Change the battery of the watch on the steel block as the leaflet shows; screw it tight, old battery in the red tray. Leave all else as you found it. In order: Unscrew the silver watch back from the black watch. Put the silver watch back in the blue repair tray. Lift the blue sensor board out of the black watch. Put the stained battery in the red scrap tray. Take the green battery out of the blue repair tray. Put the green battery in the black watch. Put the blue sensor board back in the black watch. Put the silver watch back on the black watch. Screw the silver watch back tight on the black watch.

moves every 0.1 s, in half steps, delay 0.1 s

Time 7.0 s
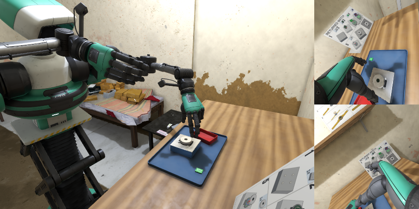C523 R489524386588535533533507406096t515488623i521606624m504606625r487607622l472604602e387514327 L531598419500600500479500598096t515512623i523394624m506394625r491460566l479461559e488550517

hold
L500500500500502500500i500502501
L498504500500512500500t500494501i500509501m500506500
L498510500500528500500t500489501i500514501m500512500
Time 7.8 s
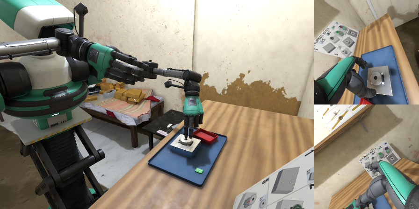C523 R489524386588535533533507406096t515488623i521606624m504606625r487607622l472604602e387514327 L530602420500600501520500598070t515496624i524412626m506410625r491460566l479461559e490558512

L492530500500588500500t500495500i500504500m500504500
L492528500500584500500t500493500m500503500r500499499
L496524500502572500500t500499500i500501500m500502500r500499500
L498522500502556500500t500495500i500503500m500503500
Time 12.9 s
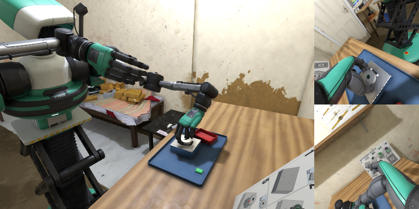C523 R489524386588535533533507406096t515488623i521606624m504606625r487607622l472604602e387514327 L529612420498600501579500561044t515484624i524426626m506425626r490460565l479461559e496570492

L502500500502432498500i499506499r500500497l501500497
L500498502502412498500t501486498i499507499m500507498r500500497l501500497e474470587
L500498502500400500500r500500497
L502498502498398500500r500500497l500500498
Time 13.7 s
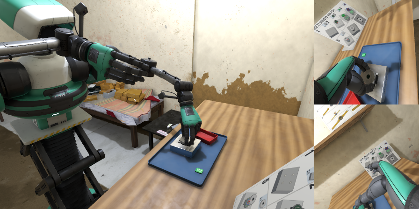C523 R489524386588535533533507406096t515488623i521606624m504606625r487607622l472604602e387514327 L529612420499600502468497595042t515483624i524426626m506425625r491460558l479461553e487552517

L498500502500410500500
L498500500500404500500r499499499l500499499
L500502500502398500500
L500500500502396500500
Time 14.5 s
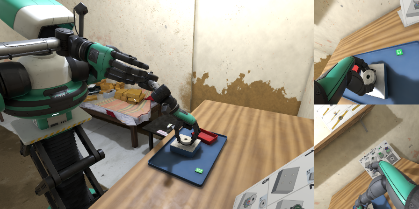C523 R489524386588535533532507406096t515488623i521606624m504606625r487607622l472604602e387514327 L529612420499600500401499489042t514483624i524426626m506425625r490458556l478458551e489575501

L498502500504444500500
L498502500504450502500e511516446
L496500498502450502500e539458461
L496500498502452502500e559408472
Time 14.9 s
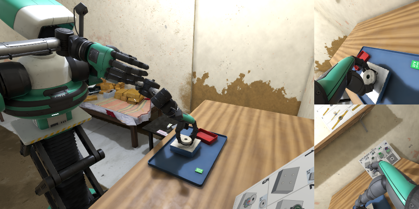C523 R489524386588535533532507406096t515488623i521606624m504606625r487607622l472604602e387514327 L529612419500600501412500453042t514482624i524425626m506424625r490458556l478458551e493576490

L500500502502458502500e551406477
L500500504502474502500
hold
hold
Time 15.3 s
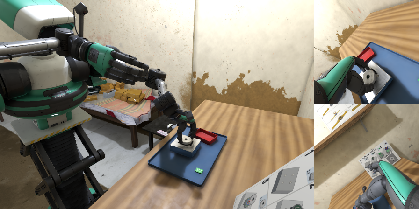C523 R488524386588535533532507406096t515488623i521606624m504606625r487607622l472604602e387514327 L529612420500600502423501436042t515482624i524425626m506425625r490458556l478458551e499564487

hold
L498500500t501492499i499505499m500504499
L498498498500502500500t500499500i500501500m500501500
Lt500501500i500499500m500499500
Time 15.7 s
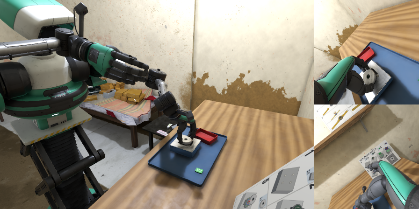C523 R489524386588535533533507406096t515488623i521606624m504606625r487607622l472604602e387514327 L529612420499600502422501437044t515483624i524425626m506424625r490458556l478458551e499565487

L498498500498506500500t500501500i500499500m500499500
L500498500498524500500t500502500i500498500m500498500
L500498500500546500500t500503500i500498500m500498500e497474540
L500500500500576500500t500506500i500493500m500493500r500501502l500501502
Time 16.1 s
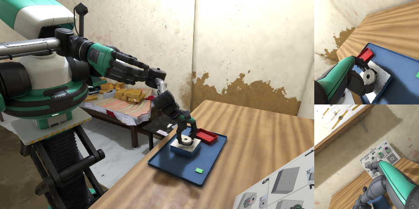C523 R489524386588535533533507406096t515488623i521606624m504606625r487607622l472604602e387514327 L529612420499600502413500450048t515485624i524422626m506422626r490458556l478458551e499562491

L500498500498600500500m500495500r500501504l501502503
L500498502498612500500t500503500r500501503l501502505
L500498502498614500500r500501506l500500504
L500498502498614502500l500500503
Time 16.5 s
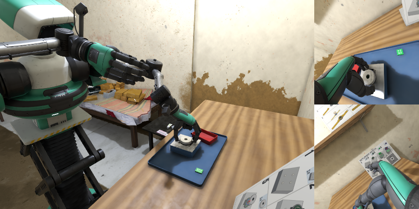C523 R489524386588535533533507406096t515488623i521606624m504606625r487607622l472604602e387514327 L529612420499600502402498522058t515490624i524416626m506417625r490459561l479460556e494552509

L498498502498614502500r500500504
L500496500496604500500r500500502l500500502
L502498500496592500500r500500502
L504498500496584500500l500500501
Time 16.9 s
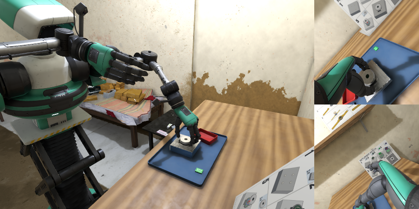C523 R489524386588535533533507406096t515488623i521606624m504606625r487607622l472604602e387514327 L528612420499600503442497582059t515490624i524416626m506417625r490460565l478460558e489545517

L504498500498584500500
L504496500498584502500l501501501
L502496500498590502500
L500498498498596502500
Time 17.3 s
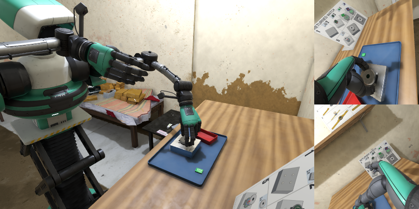C523 R489524386588535533533507406096t515488623i521606624m504606625r487607622l472604602e387514327 L529612420499600503499497600059t515490624i524416626m506417625r490460566l479461560e491548514

L500500498498604502500e534536437
L500500498498610502500
L500498498498604502500
L498500498500584500500
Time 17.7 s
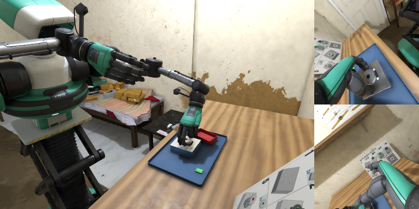C523 R489524386588535533532507406096t515488623i521606624m504606625r487607622l472604602e387514327 L529612420499600501560500580059t515490624i524416626m506417625r490460566l479461560e496553504

L500500500502556500500t500495500i499504500m500505500
L500500502502526500500
Lt500495500i500505500m500505500
Lt500496500i500505500m500505500
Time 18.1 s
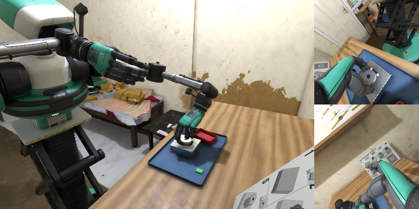C523 R489524386588535533533507406096t515488623i521606624m504606625r487607622l472604602e387514327 L529612420499600501583500556051t515486624i523420626m506421626r490460566l479461560e500557493

Lt500496500i500505500m500505500
L500498500500498500500t500496500i500506500m500506500
L500498500500488500500t500501500i500503500m500500499
L500500500500470500500t500496499m500502499r500500499
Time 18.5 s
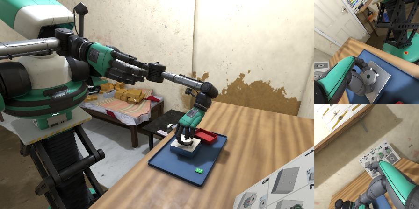C523 R489524386588535533533507406096t515488623i521606624m504606625r487607622l472604602e387514327 L529612420499600502581500559045t515485625i524425626m506425626r490460566l479461560e499557494

L500500500500448500500t501491499i499503499m500504499r500500497l500500498
L500498502502424500500t501489499i499504499m500506499
L500498502502406500500t501489499i499506499m500506499r500500497l501500497
L500498502500398498500r500500497
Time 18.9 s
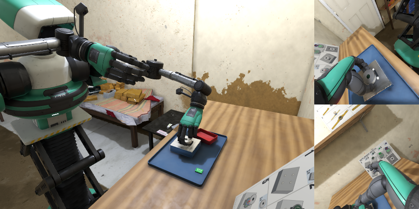C523 R489524386588535533533507406096t515488623i521606624m504606625r487607622l472604602e387514327 L529612420498600503552499585043t514483624i524425626m506425625r490460564l479461558e497555502

L500498502498400498500r500500497l501499497
L500498502498408498500r500500497
L498500500500414500500
L498498500500416500500t502490498r500500497l500500498
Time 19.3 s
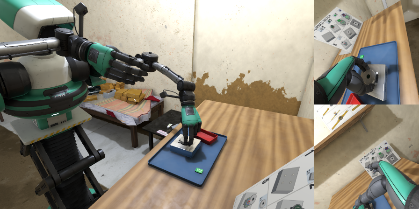C523 R489524386588535533533507406096t515488623i521606624m504606625r487607622l472604602e387514327 L529612420499600502487498599043t514483624i524425626m506425626r490460560l479460554e490547515

L498498500500418500500
L498500500500416500500
L498500500502410500500t503490499r499499499l500499498
L498500500502404498500e519522473
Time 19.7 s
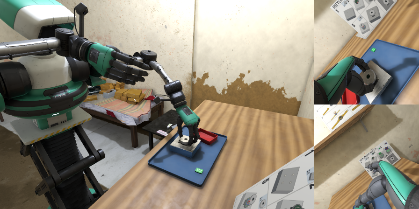C523 R489524386588535533533507406096t515488623i521606624m504606625r487607622l472604602e387514327 L529612420498600501434498575043t514483624i524425626m506425626r491460558l479460553e489545518

L498500500502400498500
L498498500502398498500m500507498r500499499l500499499
L498500498502396500500
L498500498502396500500
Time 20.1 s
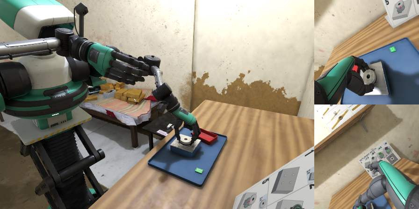C523 R489524386588535533533507406096t515488623i521606624m504606625r487607622l472604602e387514327 L529612420499600500400499506043t515483624i524425626m506425625r490459557l478458551e495554507

L498498498504398500500m500506499r500498499e529548407
L498498498504408500500
L498498498504426500500
L498498498502450500500
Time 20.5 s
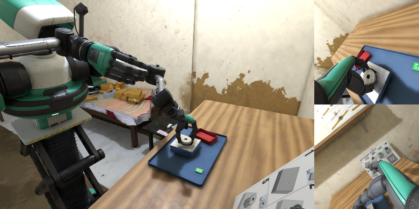C523 R489524386588535533532507406096t515488623i521606624m504606625r487607622l472604602e387514327 L529612420499600501416500446043t515483624i524425626m506425626r490457556l478458551e499562491

L498498498502476500500
L498500498502492500500
hold
hold
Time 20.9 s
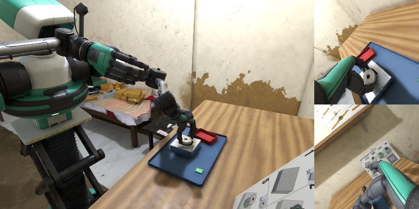C523 R489524386588535533533507406096t515488623i521606624m504606625r487607622l472604602e387514327 L529612420500600501423500437043t515483624i524425626m506425626r490457556l478458551e499564488

Lt501494499i500503499m500503499
Lt500499500i500501500m500501500
L500498498500502502500t500501500i500499500m500499500
L500498498500506500500t500502500i500499500m500499500
L500500500500524500500t500502500i500498500m500498500
L500500500500546500500t500503500i500497500m500498500
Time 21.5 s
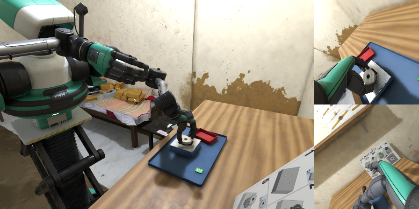C523 R489524386588535533533507406096t515488623i521606624m504606625r487607622l472604602e387514327 L529612420499600502420500439047t515485624i524423626m506423626r490457556l478458551e499563489

L500500502500576500500t500506500i500493500m500493500r500501502l500501501
L500498502498600500500t500505500m500494500r500502506l500502505
L498498502498612502500t500503500i500497500r500501504l500501504
L498498502498614500500r500503504l500500504
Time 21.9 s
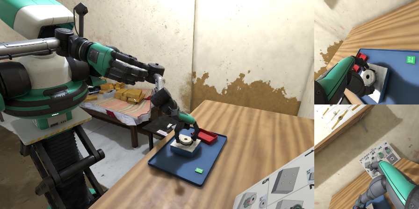C523 R489524386588535533533507406096t515488623i521606624m504606625r487607622l472604602e387514327 L529612420499600502400499492058t515490624i524416626m506417626r490459560l478460554e495555504

L498500502498616500500r500502504l501501504
L500498502498614502500
L502498500498602502500l501501503
L504496500496592500500r500500502
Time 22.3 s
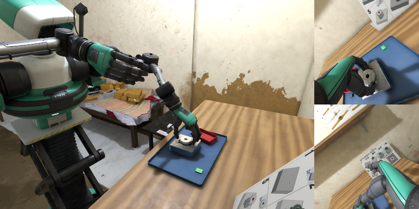C523 R489524386588535533533507406096t515488623i521606624m504606625r487607622l472604602e387514327 L528612420498600503425496566059t515490624i524417626m506416626r490461564l479461558e489546516

L502498502496586500500r500499501l500500501
L504498502496584500500r500499501
L502498500498584502500
L502498498498588502500
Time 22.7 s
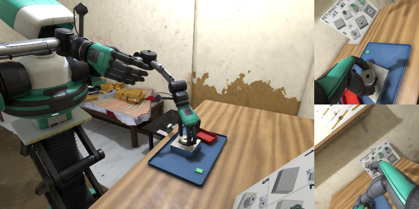C523 R489524386588535533533507406096t515488623i521606624m504606625r487607622l472604602e387514327 L528612420499600503476497597059t515490624i524417626m506416626r490460565l479461559e490546516

L500498498498596502500e527528455
L500500498498604502500
L500500498498610502500
L498502500498604502500
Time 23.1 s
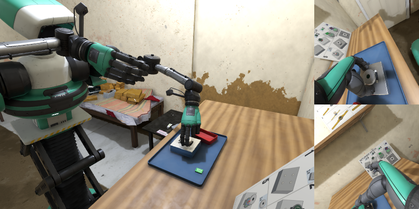C523 R489524386588535533532507406096t515488623i521606624m504606625r487607622l472604602e387514327 L529612420499600502543499590059t515490624i524417626m506416626r490460566l479461560e496553504

L500500500500584500500
L500500500502556500500t500495500i500505500m500505500
L500500500502526500500
Lt500495500i500505500m500506500
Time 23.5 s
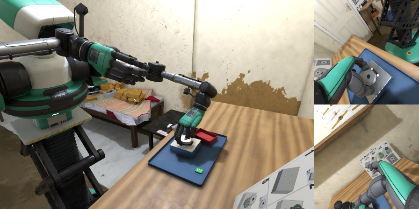C523 R489524386588535533532507406096t515488623i521606624m504606625r487607622l472604602e387514327 L529612420498600501582501557054t515488624i524419626m506419626r490460566l479461560e500557493

Lt500496500i500505500m500506500
Lt500496500i500506500m500506500
Lt500496500i500506500m500506500
L500498502500488500500t501498500i500501500m500502499
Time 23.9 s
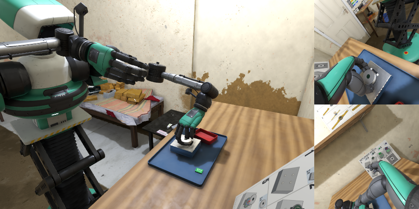C523 R489524386588535533533507406096t515488623i521606624m504606625r487607622l472604602e387514327 L529612420498600501583501556045t515485624i524424626m506424626r490460566l479461560e500557493

L500500502500470500500t501494499i499503499m500503498r500500499l500500499e493486532
L500500502502448498500t501489499i499504499m500505498r500500497l501500497
L500498502502422498500i499505499
L500498502500404500500t501489499i499506499m500506499r500500497l501499497
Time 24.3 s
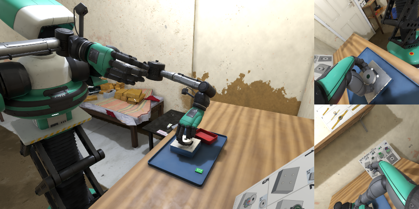C523 R489525386588535533533507406096t515488623i521606624m504606625r487607622l472604602e387514327 L529612420499600502571499571044t514484624i524425625m506425625r490460564l479461558e498555498

L500498502498398500500r500500497
L500498502500402500500r500500497l500500498
L500498502500408500500r500500497l500500498
L498498500500412498500
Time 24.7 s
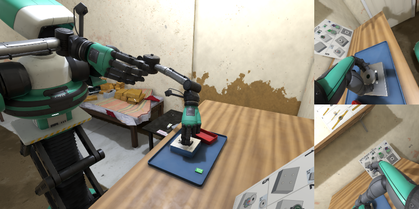C523 R489524386588535533533507406096t515488623i521606624m504606625r487607622l472604602e387514327 L529612420498600503503497600043t514483625i524425625m506425626r490460560l479460555e491547514

L498500500500414498500t502490498r500499497l500499498
L498500500498416500500
L498500500500416500500
L498500500502410500500r499499499l500499499
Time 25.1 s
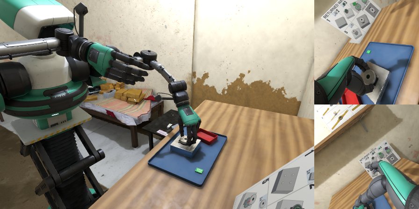C523 R489524386588535533533507406096t515488623i521606624m504606625r487607622l472604602e387514327 L529612420498600502452497588043t514483624i524425625m506425626r491459557l479460553e489545518

L498500500502404498500
L498500500500398498500
L498500500502398498500t503490499r500498499l500499499e534542439
L498498498502398500500
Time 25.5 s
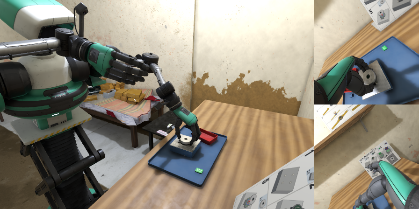C523 R489524386588535533533507406096t515488623i521606624m504606625r487607622l472604602e387514327 L529612420499600501405498532043t514483624i524425625m506425625r490458557l478458552e493552510

L498498498502398500500
L498500498502396500500
L498500498502406500500
L498498498502426500500
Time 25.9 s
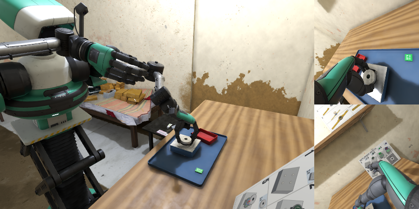C523 R489524386588535533532507406096t515488623i521606624m504606625r487607622l472604602e387514327 L529612420499600501407499462043t515484624i524425625m506426625r490457556l478458551e499561494

L498498498502450500500
L498498498502474500500
L498494498t500490499e504496488
L500490498e504488496
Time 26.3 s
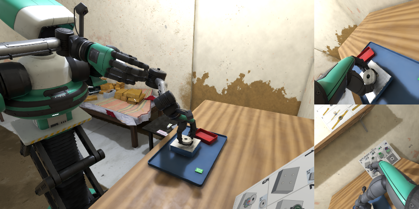C523 R489524386588535533533507406096t515488623i521606624m504606625r487607622l472604602e387514327 L529612420499600501423500436043t516483624i524425625m506426626r490457556l478458551e499564488

L500486498e504484498
L500482500e506482500
L500482502e506480500
L500484500e506482500
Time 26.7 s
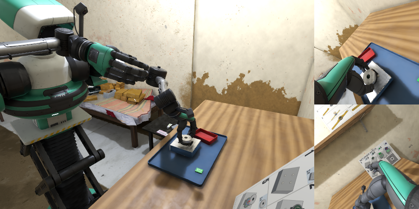C523 R488525386588535533533507406096t515488623i521606624m504606625r487607622l472604602e387514327 L529609420499600501423500437043t515484624i524426625m506426626r490457556l478458551e501560488

L500488500
hold
L500498500
hold
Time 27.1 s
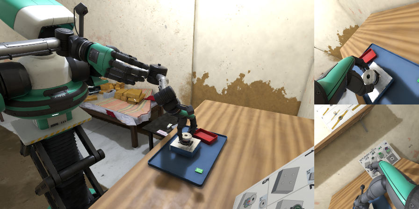C523 R489524386588535533533507406096t515488623i521606624m504606625r487607622l472604602e387514327 L529607420499600501423500437043t515484624i524426625m506426626r490457556l478458551e501559488

hold
L494498496500510500500
L488496488500522500500t499489499
L481494477500540500500
L473494469500554500500
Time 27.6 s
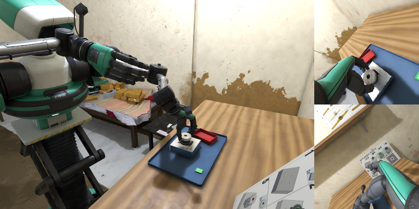C523 R489524386588535533533507406096t515488623i521606624m504606625r487607622l472604602e387514327 L528607418499600502417500445043t514484625i524426625m506426626r490457556l478458551e501558489

L467494463500566500500
L463498459498572500500
L463508459498572500500
L461520459498572500500e493494524
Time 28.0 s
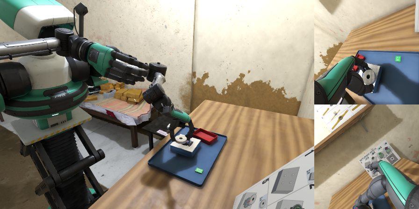C523 R489524386588535533533507406096t515488623i521606624m504606625r487607622l472604602e387514327 L521606410499600502401499488043t514484625i524426625m506426626r490457556l478458551e500557493

L463534459498574500500e493494522
L465544459498572500500e493498520
L469548467498562500500
L475542473498548500500
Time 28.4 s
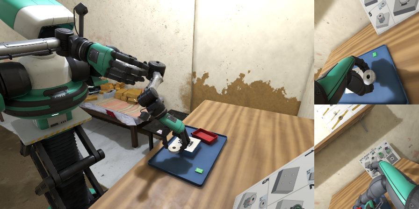C523 R489524386588535533533507406096t515488623i521606624m504606625r487607622l472604602e387514327 L514614402500600502407499538043t514484625i524426625m506426626r490457556l478458551e499557496

L484534484498530502500
L492524492498514502500t502489498i500505499
L498516498
L500510500500502500500t501492499i500503500m500504499
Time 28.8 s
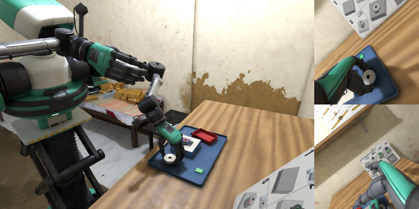C523 R489524386588535533533507406096t515488623i521606624m504606625r487607622l472604602e387514327 L511620399499600502416498554043t514484625i524426625m506426626r490457556l478458551e498558497

Lt500497500i500501500m500501500
Lt499501500i499500500m500499500
Lt499501500i499499500m500498500
Lt499502500i500498500m500498500
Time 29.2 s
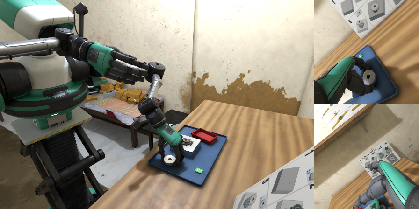C523 R489524386588535533533507406096t515488623i521606624m504606625r487607622l472604602e387514327 L511621399499600502417498555045t514485624i524425625m506425626r490457556l478458551e498558497

Lt500502500i500497500m500497500
Lt500505500i500493500m500492500r500501501l500501501
Lt501504500i500493500m500490500r500501502l501502504
Lm500491500r500502506l500501503
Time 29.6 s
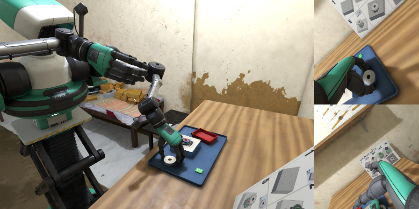C523 R489524386588535533533507406096t515488623i521606624m504606625r487607622l472604602e387514327 L511621399499600502417498555055t514489624i524420625m506420625r490457556l478458551e498558497

Lt501500500r500501504l501502505
Lm501497500r500501506l500500503
Lm501499500r500501505l500500503
Lm501500500r500501503l500500502
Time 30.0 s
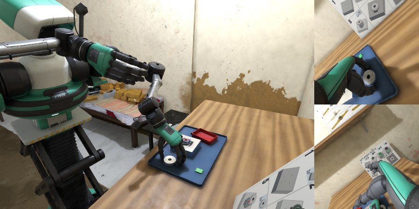C523 R489524386588535533533507406096t515488623i521606624m504606625r487607622l472604602e387514327 L511621399499600502417498555060t515490624i524417625m506413625r490459563l478460557e498558497

Lm500501500r500500502
Lm500502500
L498498500l501500501
L498490500m500503500
L500478500l500501501
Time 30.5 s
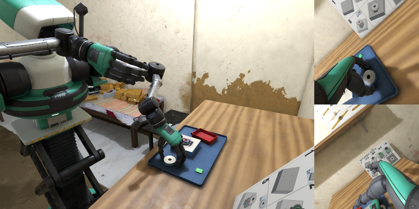C523 R489524386588535533533507406096t515488623i521606624m504606625r487607622l472604602e387514327 L511621399499600502417498555059t515490624i524417625m507414625r490460566l478460559e498558497

L500464500
L500454500
L500458500
L500468500
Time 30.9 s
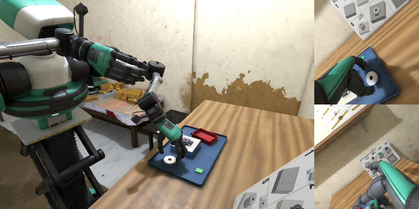C523 R489524386588535533533507406096t515488623i521606624m504606625r487607622l472604602e387514327 L511613399499600501417499555058t515490624i524417625m507416625r490460566l478461560e499556497

L500484500
hold
hold
hold
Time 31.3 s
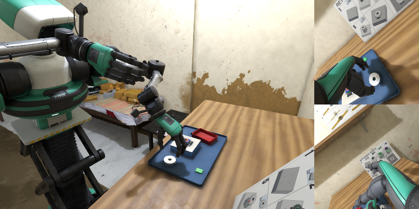C523 R489524386588535533533507406096t515488623i521606624m504606625r487607622l472604602e387514327 L511610399499600502417498555058t515490624i524417625m507416625r490460566l478461560e499555498

Lt500502500i499497500m499505499
Lt500509501i496489501m498521489
Lt500517500i494486500m499533472
Lt501518498i494483498m500531459
Lt500513498i495489498m503515466
